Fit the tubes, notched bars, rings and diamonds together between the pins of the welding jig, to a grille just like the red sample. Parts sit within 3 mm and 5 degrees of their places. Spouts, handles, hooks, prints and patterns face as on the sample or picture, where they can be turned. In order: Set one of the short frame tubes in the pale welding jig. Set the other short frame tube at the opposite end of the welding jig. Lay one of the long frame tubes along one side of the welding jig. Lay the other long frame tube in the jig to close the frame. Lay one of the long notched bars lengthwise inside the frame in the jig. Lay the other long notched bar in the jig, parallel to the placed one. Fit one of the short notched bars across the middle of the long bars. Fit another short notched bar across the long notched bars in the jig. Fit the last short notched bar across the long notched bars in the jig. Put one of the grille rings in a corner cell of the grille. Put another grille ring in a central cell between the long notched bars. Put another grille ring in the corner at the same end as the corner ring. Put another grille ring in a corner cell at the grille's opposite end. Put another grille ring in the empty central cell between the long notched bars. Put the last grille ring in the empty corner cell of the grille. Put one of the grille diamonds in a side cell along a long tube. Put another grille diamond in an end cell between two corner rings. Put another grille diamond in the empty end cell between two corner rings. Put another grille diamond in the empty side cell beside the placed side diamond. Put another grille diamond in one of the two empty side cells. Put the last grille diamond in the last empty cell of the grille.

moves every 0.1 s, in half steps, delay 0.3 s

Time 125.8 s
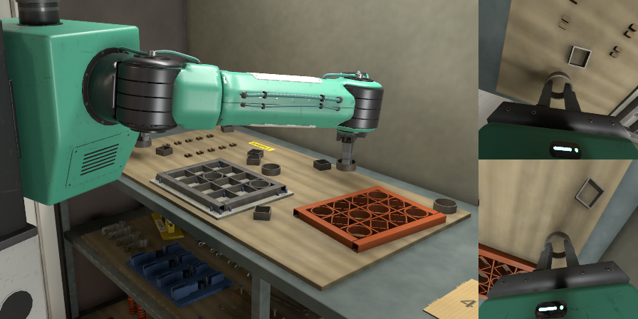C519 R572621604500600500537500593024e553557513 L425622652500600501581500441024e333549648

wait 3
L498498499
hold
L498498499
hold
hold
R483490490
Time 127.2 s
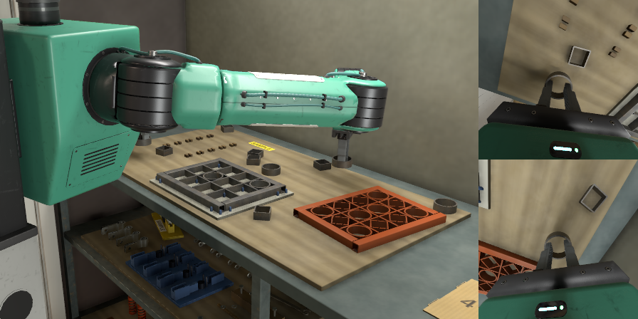C519 R567618602500600500537500593024e554556510 L425621652500600500581500441024e333548648

R403486449e506494482 Le506494501
R401490448e507498468
R401494448e506498472
R402496446
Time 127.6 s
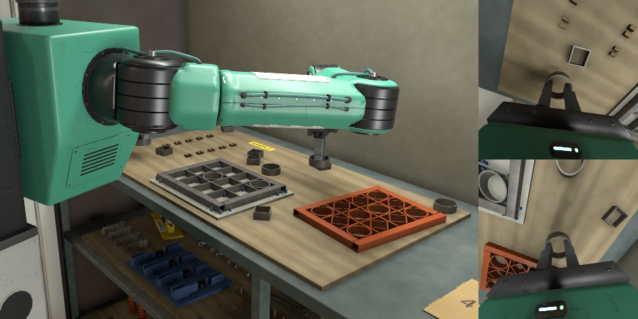C519 R550615593501600500537500593024e557554501 L425621652500600500581500441024e333548648

R403498448
R401502448
R401506448
R403508448
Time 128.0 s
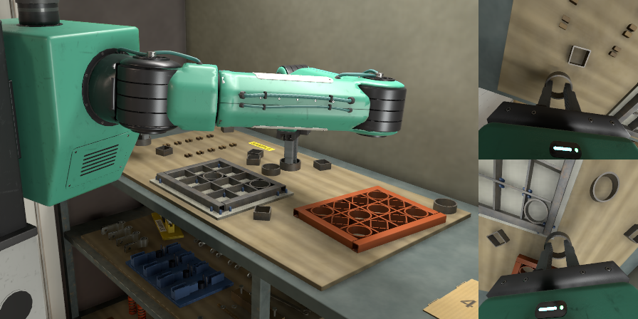C519 R529614582501600500536500593024e558554494 L425621652500600500581500441024e333548648

R403510449
R406512451
R417514454
R429514462e495512522
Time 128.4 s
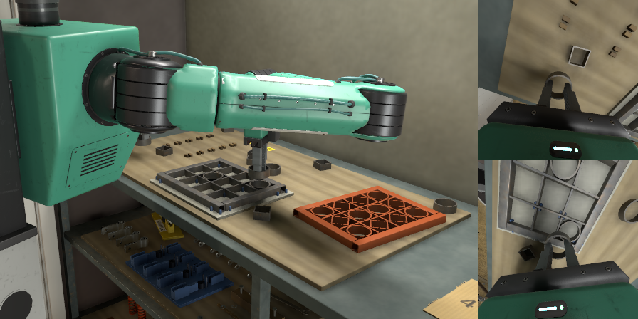C519 R509615572500600500537500593024e558555493 L425621652500600500581500441024e333548648

R448516472e495512520
R464516480e496510515
R481510488
hold
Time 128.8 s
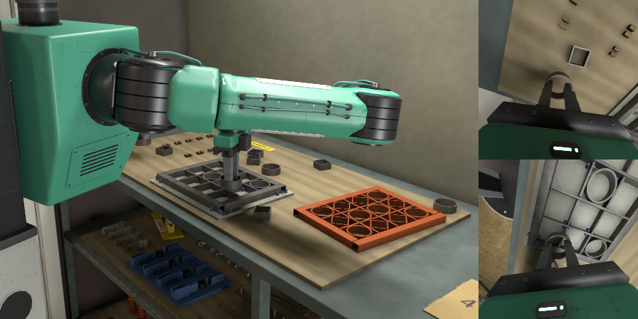C519 R493619564500600500537500593024e557559496 L425621652500600500581500441024e333548648

hold
hold
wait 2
R501500498
hold
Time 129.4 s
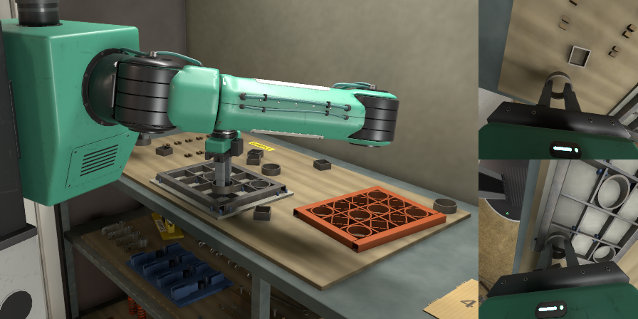C519 R489621562500600500537500593024e557560498 L425621652500600500581500441024e333548648

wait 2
R498500499
R496500501
R496504501
R498506500
R500510498
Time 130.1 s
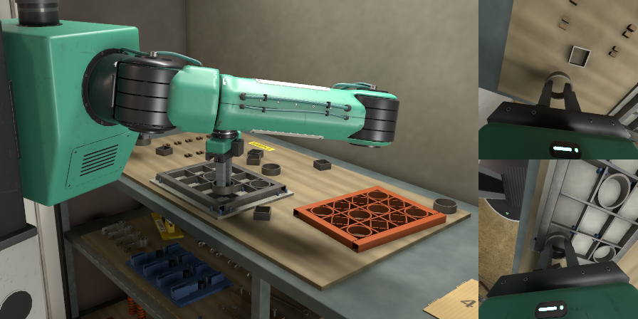C519 R490621562500600500537500593024e557560498 L425621652500600500581500441024e333548648

R500510498
R500510498
R500508498
R500508498
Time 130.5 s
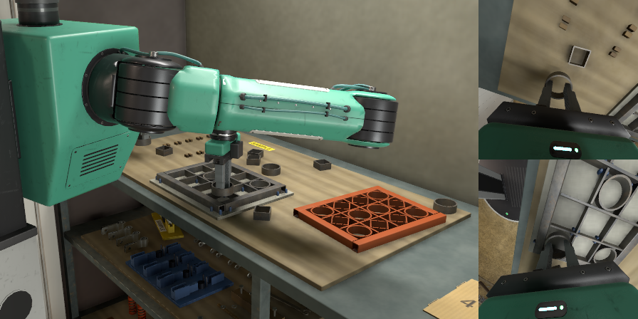C519 R489622562500600500537500593024e556561499 L425621652500600500581500441024e333548648

R500510498
R498510499
R497510497
R500510498
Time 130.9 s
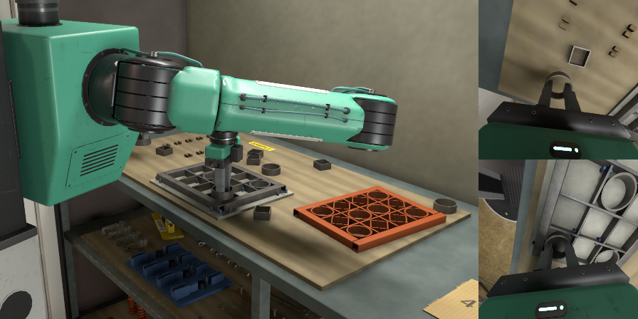C519 R489625562500600500537500593024e556562499 L425621652500600500581500441024e333548648

R500510498
R500508498
R499506496
R500502498
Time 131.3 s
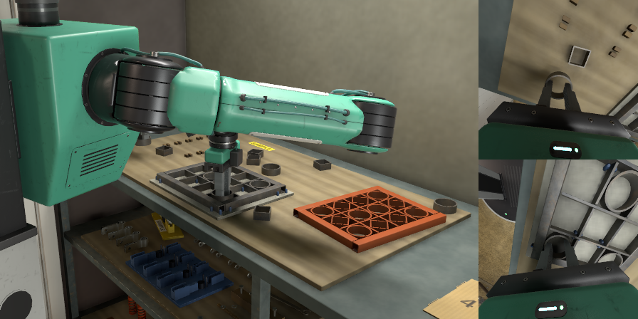C519 R489627562500600500537500593024e556564499 L425621652500600500581500441024e333548648

hold
hold
R500500498500500500490
R500500498500500500490
R500500498500500500494
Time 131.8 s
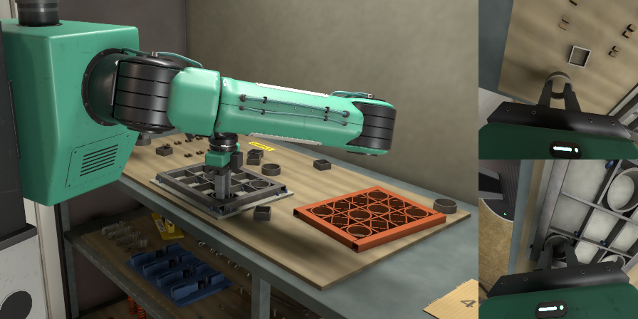C519 R489629562500600500537500593024e556564498 L425621652500600500581500441024e333548648

hold
hold
hold
L504492491
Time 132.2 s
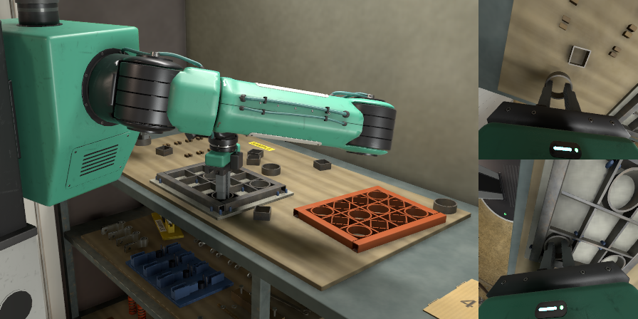C519 R489629562500600500537500593014e556564498 L425621652500600500581500441024e333548648

L513482476
R500494498 L525476457
R500486498 L536474438
R500474498 L544476426
R500462498e500490502 L550480416e562492510
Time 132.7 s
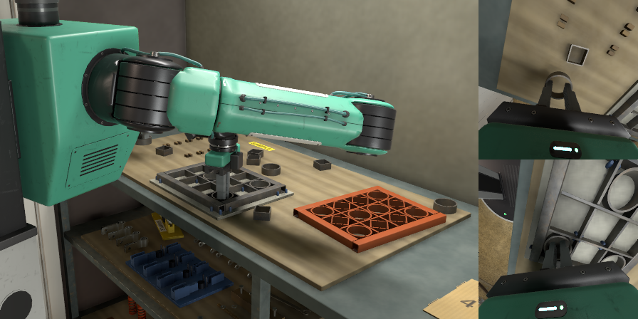C519 R489629562500600500537500593008e556564498 L426620650500600500581500441024e334547648

R510460498e505476495 L551486413e570492508
R526468498 L552492411e576498506
R549478496 L552496409e580504505
R569484496 L552500409e584506500
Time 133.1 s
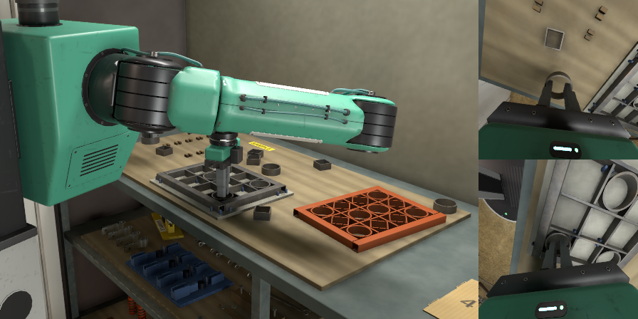C519 R489624562500600500537500593008e556563498 L435615636500600501581500441024e344546650

R585486494 L552506411e586506498
R596484495 L551510412
R602484496 L548514418
R604486495 L540518428
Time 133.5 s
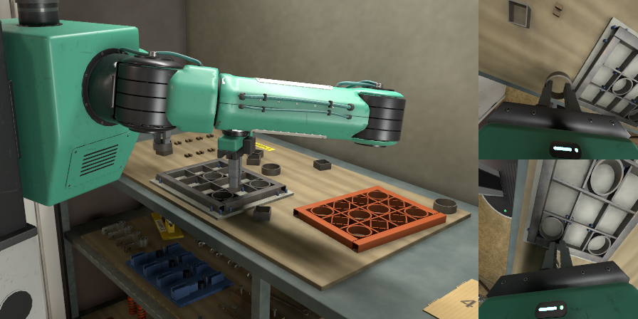C519 R499619562500600500537500593008e558558491 L446614617500600501581501441024e361546651

R602488496 L530522445
R600488496 L520524462
R600488496e498488467 L511520477
R600490496e498488476
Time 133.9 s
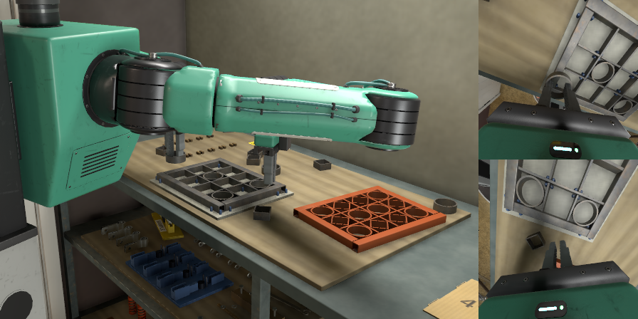C519 R520616561499600500537500593008e559554477 L456617600499600501581501441024e378548649

R602492496e499490478 L500500498
R602494496e499494488
R602496496
R600498496
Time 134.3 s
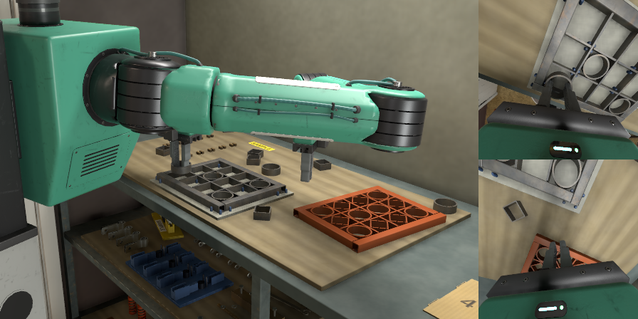C519 R542614560499600500537501593008e559552469 L459621595500600501581501441024e385551647

R600500496
R600500496
R600502496
R602504496
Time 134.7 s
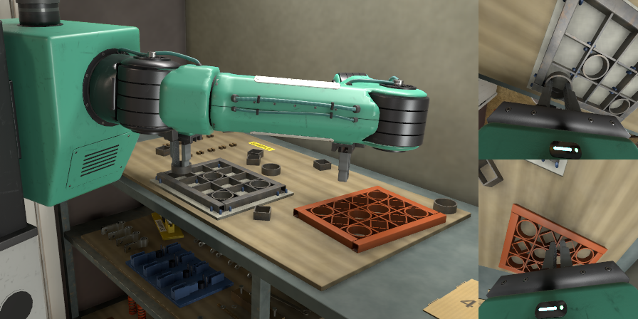C519 R564614559499600500537501593008e559551467 L460622595500600501581501441024e384551647

R602506496
R602508496
R600508496501500498500
R600508496
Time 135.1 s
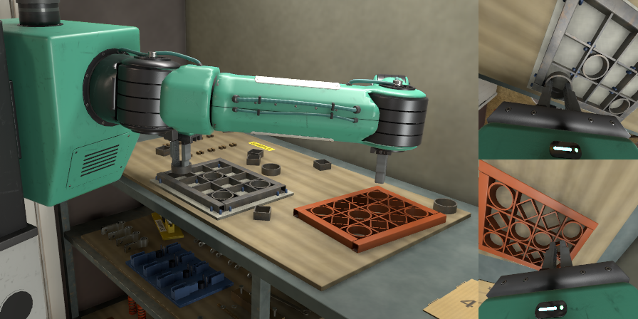C519 R586615558499600499537501593008e559552470 L460621595500600501581501441024e384551647

R594510498
R580512499
R562512499
R543512500
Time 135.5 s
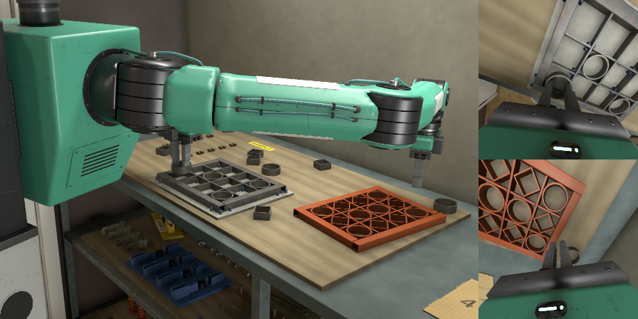C519 R608617557499600500537500593008e559553478 L460621595500600501581501441024e384551647

R525508500
hold
hold
hold
